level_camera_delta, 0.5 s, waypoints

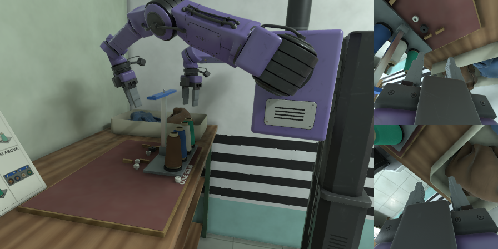R 20 155 1075, 0 100 0, -69 0 73, 50. L -195 135 901, 29 94 18, -53 1 85, 46. Base. Camera 341, 1 23 97, 100 -3 0

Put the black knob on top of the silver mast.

R500500500 L565632483500480500500 B500500500
